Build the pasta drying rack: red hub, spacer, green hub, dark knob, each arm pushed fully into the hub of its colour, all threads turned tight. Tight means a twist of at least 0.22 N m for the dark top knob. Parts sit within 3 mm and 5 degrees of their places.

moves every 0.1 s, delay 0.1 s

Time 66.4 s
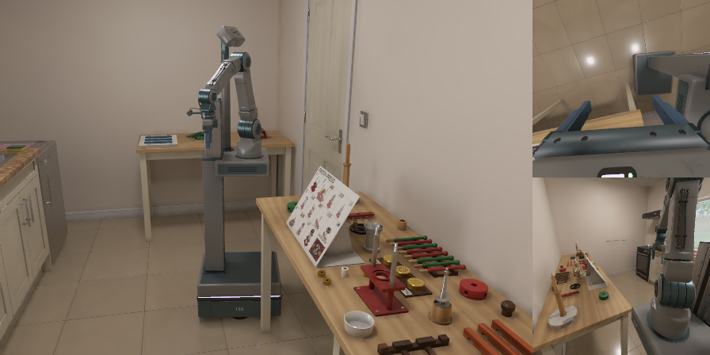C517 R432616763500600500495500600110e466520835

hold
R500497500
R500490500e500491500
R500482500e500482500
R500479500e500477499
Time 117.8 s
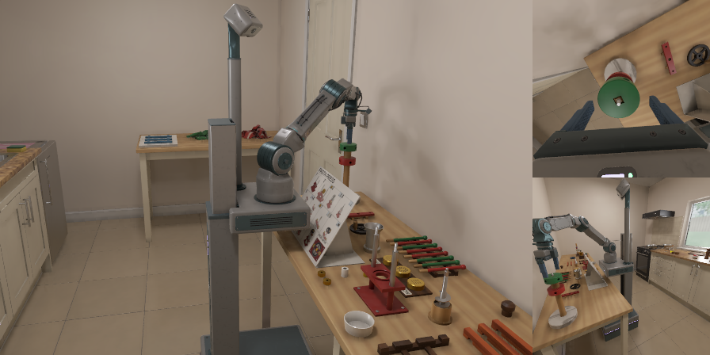C517 R604612781501600500486500401100e568547701

R516481439498507489460
R518490432498507489460e483459450
R518495430497507489475e480465454
R519499431497508489500
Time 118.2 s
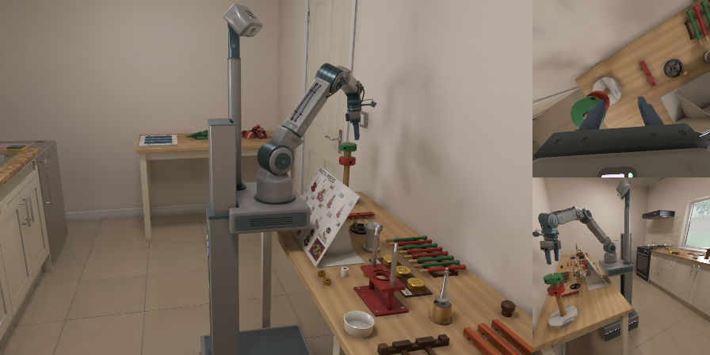C517 R610605756516599496476500403060e562530684

R519501432497508489500
R520503431496508489500
R521504431496508490500
R521506432496508490500
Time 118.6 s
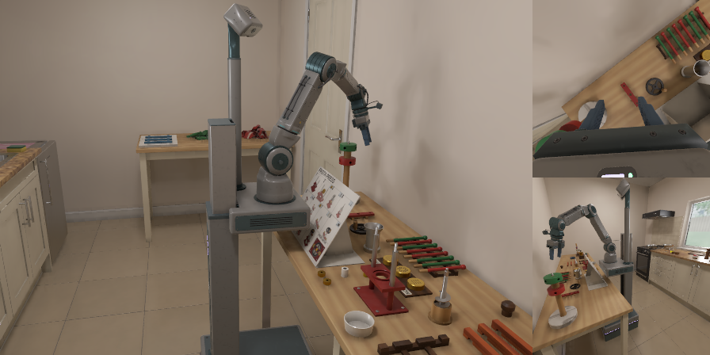C517 R617606727530595489465500406060e551519669

R521507432496508491500
R521508432495508491500
R522509432495508491500
R522510433496507491500
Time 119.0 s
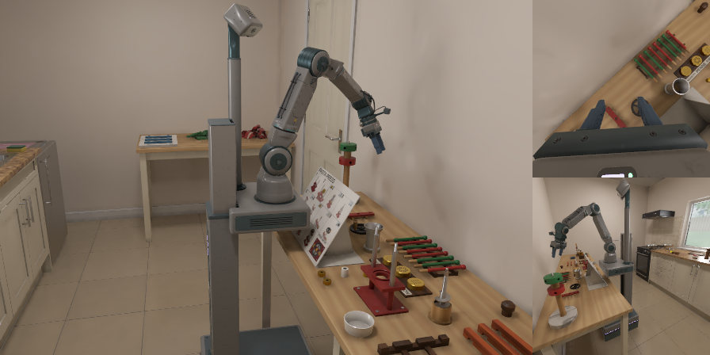C517 R625609699540589479455500411058e543514662

R523510434496507492500
R523512434495507493500
R524513434495507493500
R524514434496507493500
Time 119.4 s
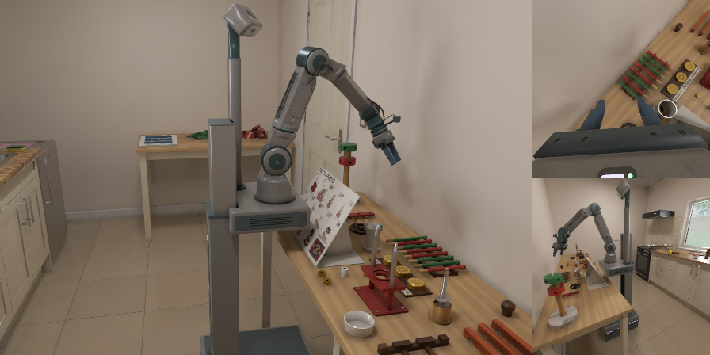C517 R635614668548582468445499416058e542514657

R524515434496508493500
R524517436496507494500
R525518437496507495500
R525519437496506495500
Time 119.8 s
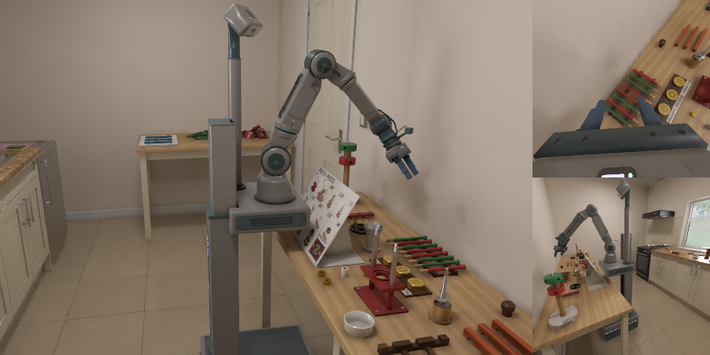C517 R644621642551576459437500422058e550517653

R525520437496506496500e530516486
R526522438497506496500e532519484
R526523438497506496500e533522483
R526525440498505497500
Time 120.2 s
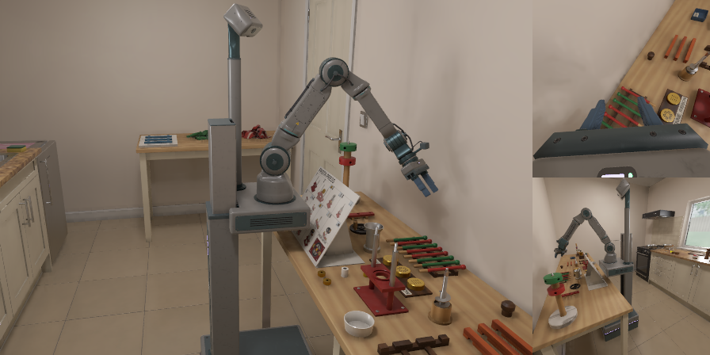C517 R654630615550571451431500428058e563525647

R525526441498505498500
R525529441498505498500
R524531442498504498500
R523533443499504498500
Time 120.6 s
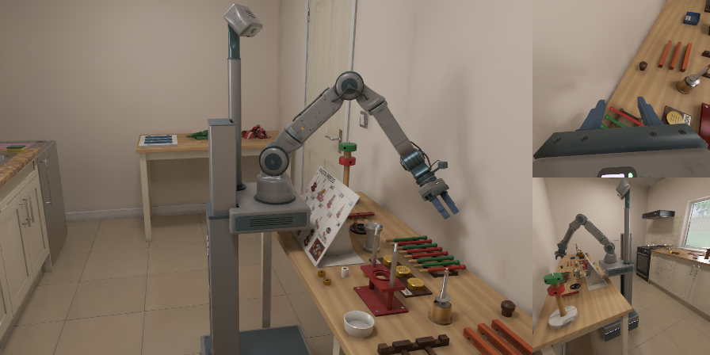C517 R663642591548569446426499433058e576537638

R522533443500503499500
R521535444500503499500
R520537444e523545468
R518539446500501500500e520548467
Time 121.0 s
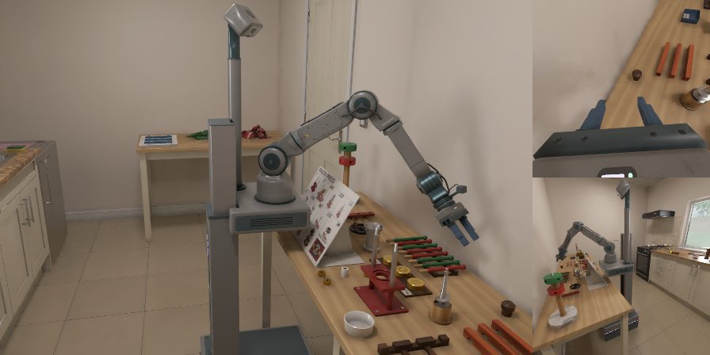C517 R670657567547568444423500436058e587554626

R517540446500501500500e516550467
R515539447
R512537450
R509530460
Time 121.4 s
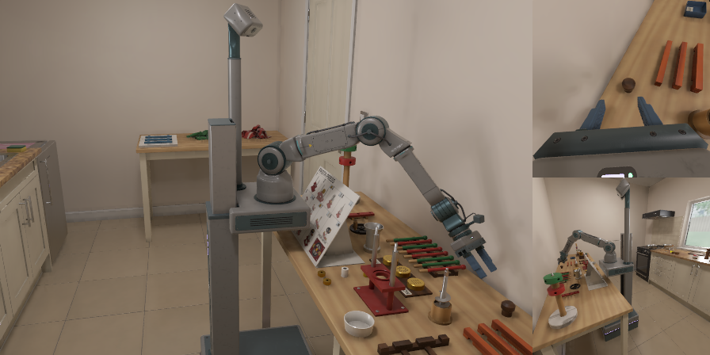C517 R675671548546569443422500437058e591569616

R506521473
R505510487
hold
R501499499500501500500
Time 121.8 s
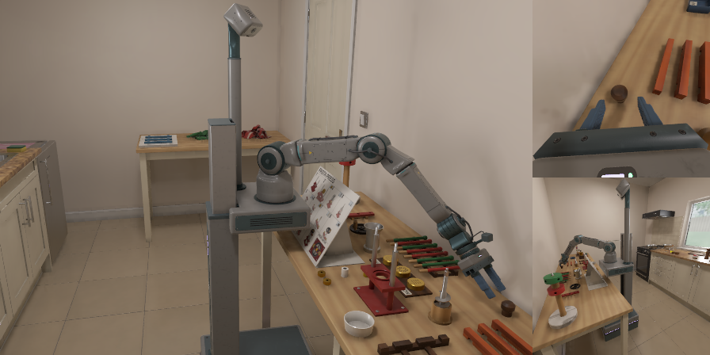C517 R676679538546568443422500437058e591583607

R500499500
hold
hold
hold
hold
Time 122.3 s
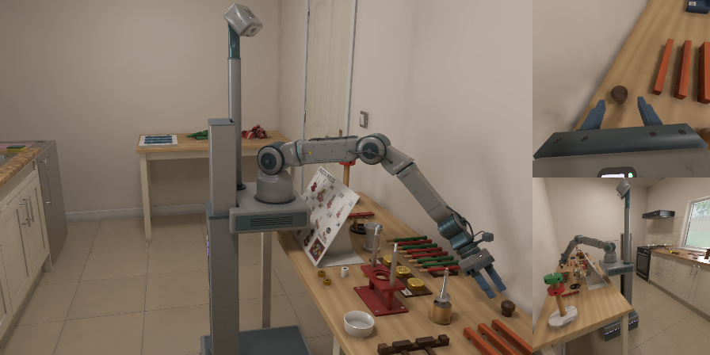C517 R676678538545568443422500438058e591583607

R508509494
R514518488500499500500
R515522484
R512517485
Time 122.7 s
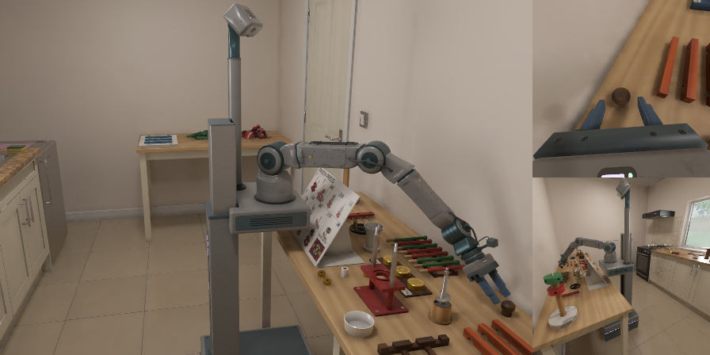C517 R680683535545569443422500437058e590589603

R508510491
R504506495500500499460
R502502498500500499460
R500501500500500500460
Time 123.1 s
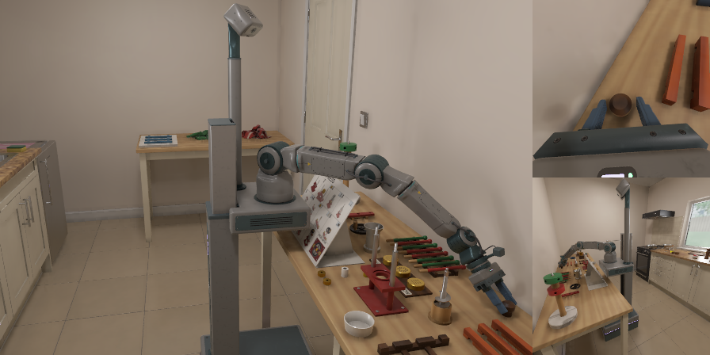C517 R683687531546568443422500437037e589601599

R500500500500500500490
R500500500500500500490
R500500500500500500490
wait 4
R500488500
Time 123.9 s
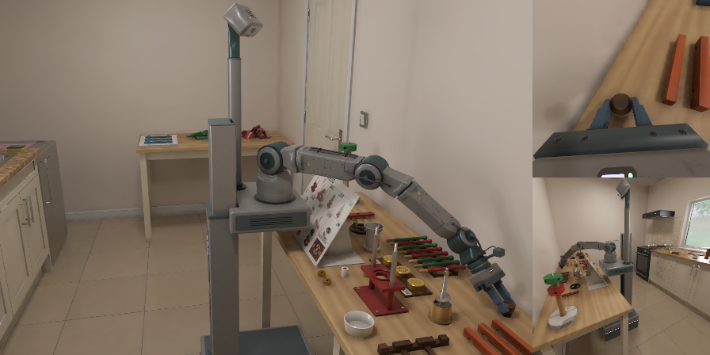C517 R683687531546569443422500437036e589601599

R500476503
R499469514501499501500
R497473529502497502500
R495472545503495503500
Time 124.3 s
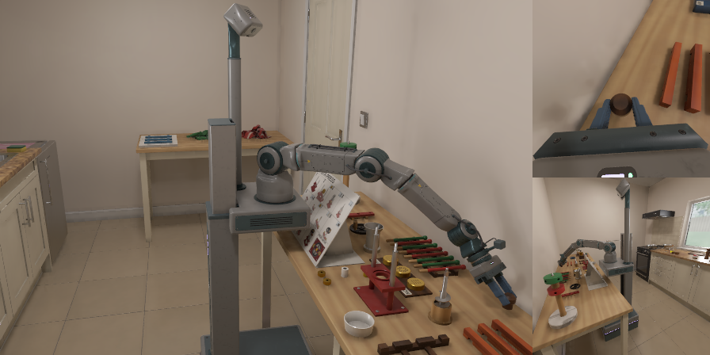C517 R683679535546569445423500436036e589588601

R492470557504494503500e497443522
R490469564504494504500e494444526
R488471566503494504500e492448528
R487473566503493503500
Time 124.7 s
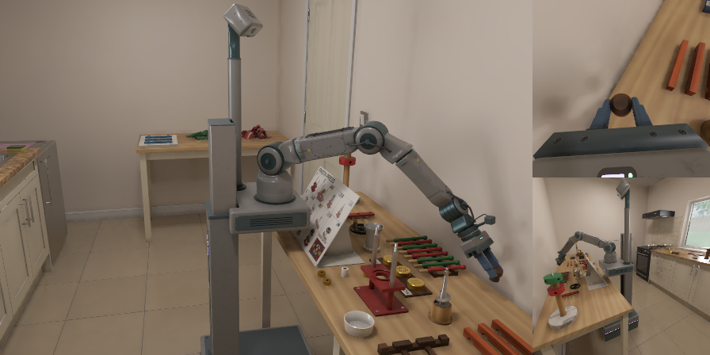C517 R680667558547574452428500430036e588566612

R487474566503493503500
R486474565502493503500
R485474566502492503500
R484475566502492502500
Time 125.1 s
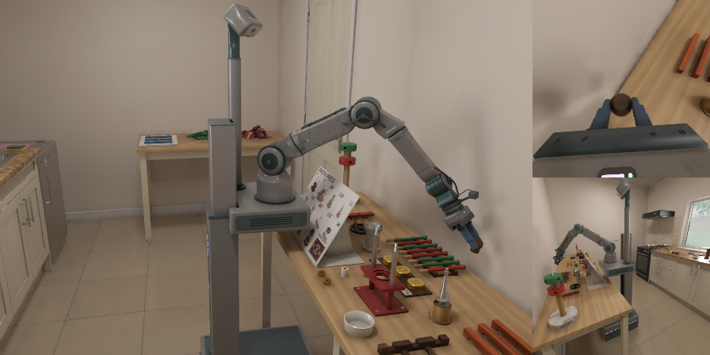C517 R676657581549576458435500424036e584552622

R483476566501492502500e481468524
R483477566501492502500
R482477566501491502500
R481477566501491501500
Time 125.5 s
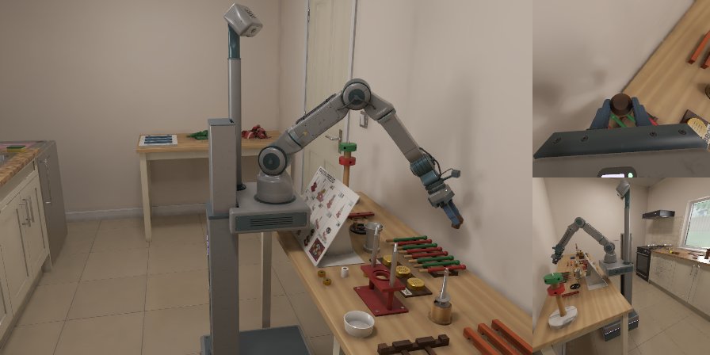C517 R669646611552579466445500416036e575536635

R480478566501491501500
R480478565500491501500
R479479564500491501500
R478479565500491500500
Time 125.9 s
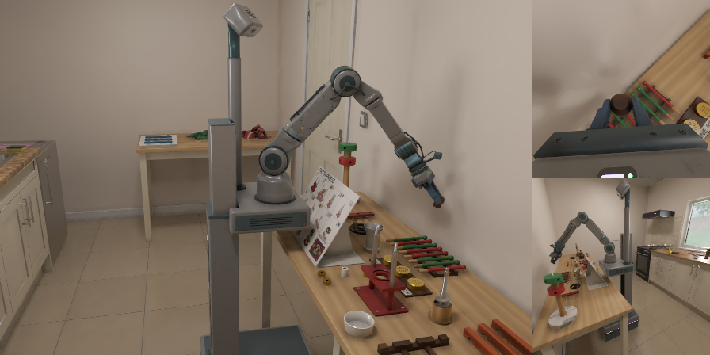C517 R662636638555579473456500410036e566527645

R477480565500491499500
R477480564500491499500
R476481564500490499500e481489514
R476481564500490499500
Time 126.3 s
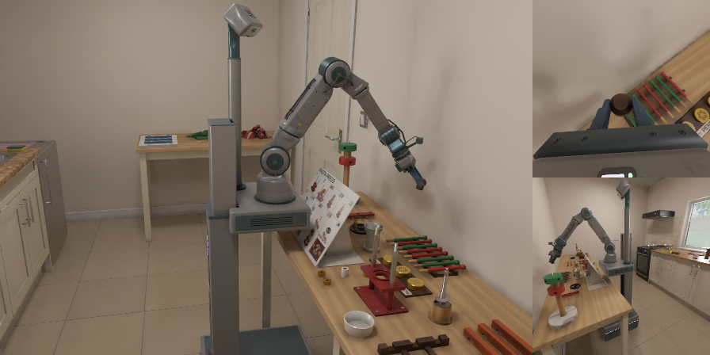C517 R653628665559579480468500405036e558521653

R475482564500490499500
R474482565500490499500
R473483565500490498500
R473484564500489498500
